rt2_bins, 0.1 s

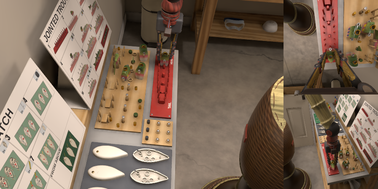R 543 -253 71, 2 0 -100, 98 18 1, 30. Base. Camera 397 633 852, 17 -63 -76, -96 -28 2

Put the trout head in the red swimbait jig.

0 128 128 128 128 128 128 169 128 128 128
